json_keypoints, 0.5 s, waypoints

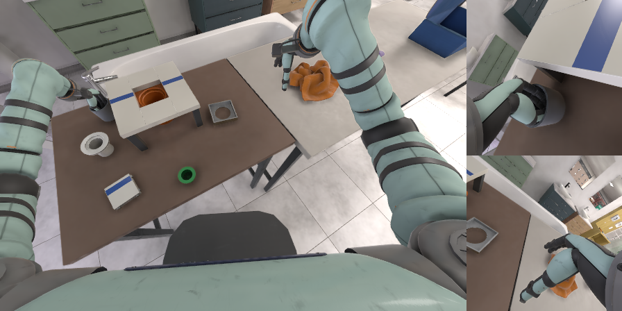R 541 -168 1009, 0 0 -100, 100 0 0, 81, tips 13 -10 103, 18 89 104, 3 90 105. L 582 448 843, -22 -1 -98, -97 -7 22, 0, tips 11 -38 100, 17 -53 105, 3 -49 104. Base. Camera 150 -4 1309, 43 -4 -90, -6 -100 1
{"right": {"points": [540.9, -167.9, 1129.3, 490.3, -168.0, 1009.4, 590.9, -168.0, 1009.2], "thumb": [12.6, -10.3, 103.3], "index": [17.8, 89.0, 104.3], "middle": [3.4, 89.6, 105.3]}, "left": {"points": [607.9, 450.0, 960.5, 572.3, 447.6, 845.5, 591.8, 448.9, 841.2], "thumb": [11.2, -38.1, 100.3], "index": [17.4, -52.6, 104.7], "middle": [3.3, -48.5, 103.7]}, "base": [0.0, 0.0, 0.000]}

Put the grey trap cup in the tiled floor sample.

{"right": {"points": [540.9, -168.0, 1129.2, 490.4, -168.0, 1009.3, 591.0, -168.0, 1009.1]}, "left": {"points": [607.3, 450.7, 986.8, 543.3, 446.5, 878.1, 619.4, 451.6, 861.2], "thumb": [11.2, 3.7, 103.2], "index": [18.4, -55.5, 105.7], "middle": [2.3, -79.5, 105.7]}, "base": [-0.1, 0.0, 0.000]}
